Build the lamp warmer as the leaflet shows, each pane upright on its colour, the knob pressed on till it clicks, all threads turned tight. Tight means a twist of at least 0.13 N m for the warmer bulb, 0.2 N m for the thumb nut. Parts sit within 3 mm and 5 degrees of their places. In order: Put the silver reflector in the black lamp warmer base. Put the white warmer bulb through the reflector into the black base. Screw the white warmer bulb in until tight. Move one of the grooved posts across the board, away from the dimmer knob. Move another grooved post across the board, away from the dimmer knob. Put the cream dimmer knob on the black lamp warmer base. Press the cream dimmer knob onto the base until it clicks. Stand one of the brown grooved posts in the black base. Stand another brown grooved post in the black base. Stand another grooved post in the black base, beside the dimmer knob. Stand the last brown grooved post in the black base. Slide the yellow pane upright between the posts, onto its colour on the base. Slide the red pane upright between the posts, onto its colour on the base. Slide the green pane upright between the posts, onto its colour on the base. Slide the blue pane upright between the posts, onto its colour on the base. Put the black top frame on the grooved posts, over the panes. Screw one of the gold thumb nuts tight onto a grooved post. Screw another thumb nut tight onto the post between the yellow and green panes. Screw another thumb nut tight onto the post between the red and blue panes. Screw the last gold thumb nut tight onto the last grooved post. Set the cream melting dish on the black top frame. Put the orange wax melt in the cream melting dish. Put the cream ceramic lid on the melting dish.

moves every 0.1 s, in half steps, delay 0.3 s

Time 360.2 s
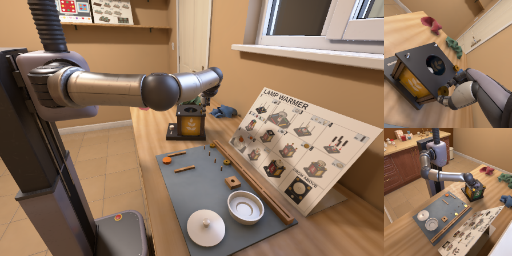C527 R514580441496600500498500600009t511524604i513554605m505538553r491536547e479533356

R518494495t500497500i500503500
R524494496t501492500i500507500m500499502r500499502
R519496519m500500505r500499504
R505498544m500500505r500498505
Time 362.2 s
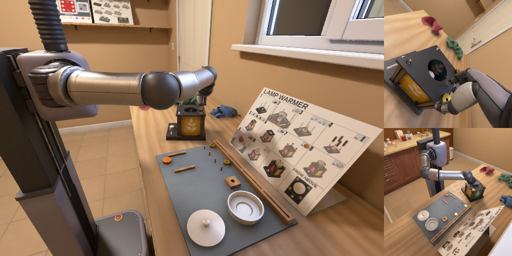C527 R510580439500600500498500600024t512513604i512564605m505536562r491534555e478532350

R479500568t500499500i500495500e509502545
R431498537i500498500
R428496477
R453496435t506504500
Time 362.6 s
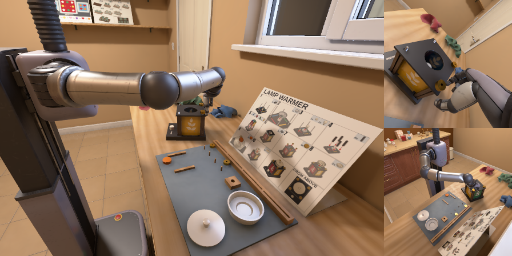C527 R519580442499600500498500600023t513515604i512565605m505536562r491534555e480533359

R513496437t507508500
R564500465t501503500
R566502525
R543502567t499499500e516508577
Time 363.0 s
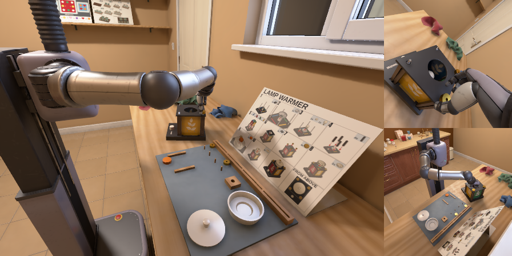C527 R510580439500600500498500600024t512513604i512564605m505536562r491534555e478531350

R479502568e509502545
R431498537
R428496479
R453496435
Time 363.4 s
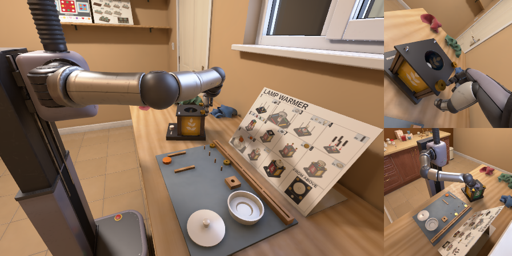C527 R519580442499600500498500600023t513515604i512564605m505536562r491534555e480533359

R513496437t507508500
R564500465t502503500
R566500525t500501500
R543502567e516510577
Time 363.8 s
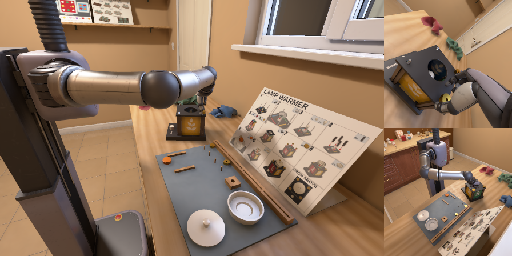C527 R510580439500600500498500600024t512513604i512564605m505536562r491534555e478531350

R479502566
R431498537
R428496477
R453496435
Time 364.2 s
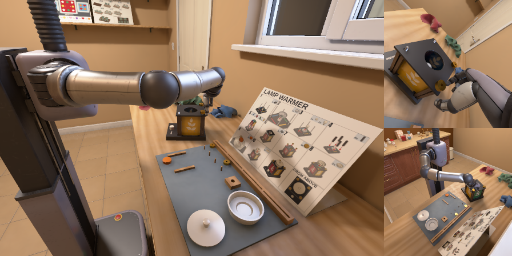C527 R519580442499600500498500600023t513515604i512564605m505536562r491534555e480532359

R513496437t508507500
R562498467t502502500
R566500525e514512557
R543502567e516508577
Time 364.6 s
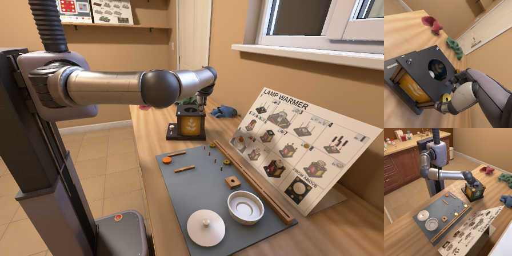C527 R510580439500600500498500600024t512514604i512564605m505536562r491534555e478531350

R481502566e509502545
R431498537e500490498
R426496477e488488443
R451496435e482498423
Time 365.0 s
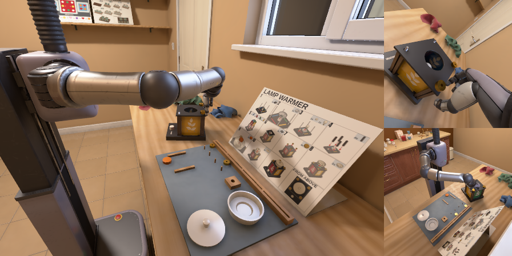C527 R519580442499600500498500600023t513515604i512564605m505536562r491534555e480532360

R513496437t507507500
R564500465t502502500
R568502525
R549502563t499500500
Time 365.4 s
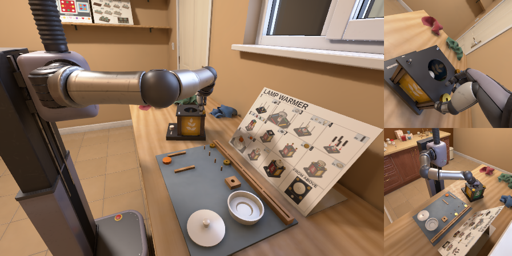C527 R510580439500600500498500600024t512513604i512564605m505536562r491534555e478531350

R517502541
R498498498
R494496472
R494496474
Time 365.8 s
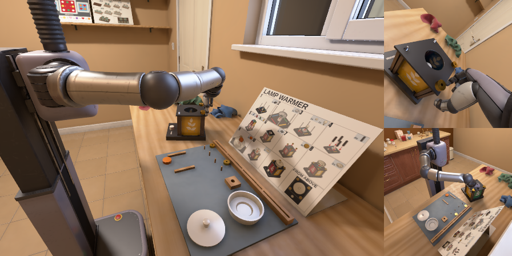C527 R519580442499600500498500600023t513515604i512564605m505536562r491534555e480532359

hold
hold
hold
hold
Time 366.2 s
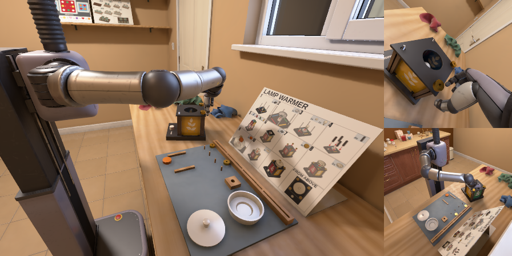C527 R519580439500600500498500600023t512515604i512564605m505536562r491534555e479532356

R498498526
R494496549e507504540
R461498549e503500520
R430498525
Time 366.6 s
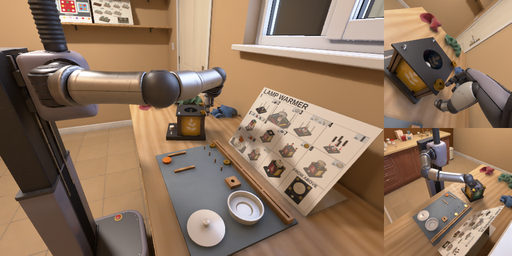C527 R519580439500600500498500600023t512515604i512564605m505536562r491534555e479532356

R432498471
R453498433t507504500
R511496437t509507501
R562498465t502502500
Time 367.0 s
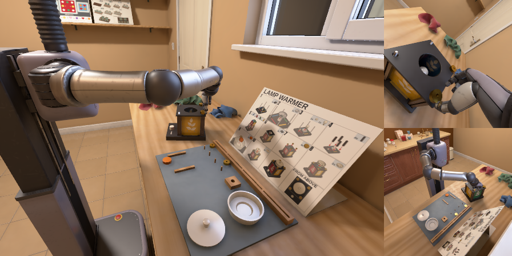C527 R514580445500600500498500600028t504509604i512564605m505536562r491534555e479531356

R568500525e514514557
R543502565i499497500e515510575
R481502566i500495500e509502545
R431498537i500499500
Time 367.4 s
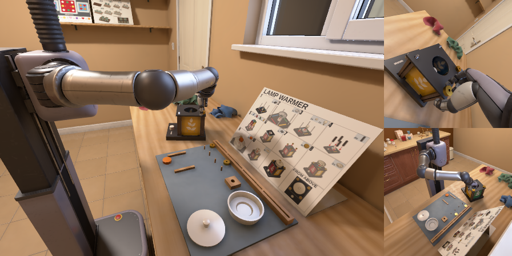C527 R514579437500600500498500600025t513515604i513569605m505536562r491534555e478531353

R426496479
R453496437
R513496437t507507501
R564498465t502502500
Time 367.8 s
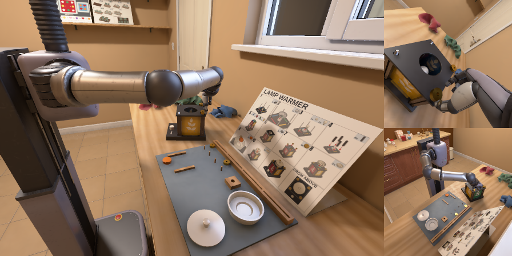C527 R514580445500600500498500600028t506509604i513564605m505536562r491534555e479531356

R566502523
R541502565t499500500e518508579
R479502568e509498547
R431498539e498492494
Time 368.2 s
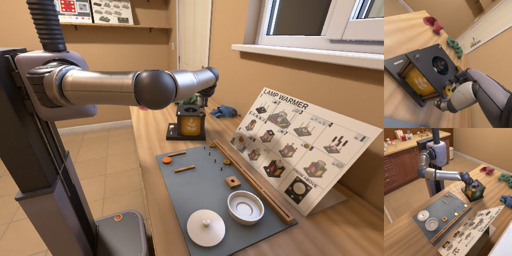C527 R515579437500600500498500600025t513515604i513569606m505536562r491534555e478531353

R428496479e488490445
R453496435e482494425
R513496437t507507500e488504453
R564500465t502502500e500510502
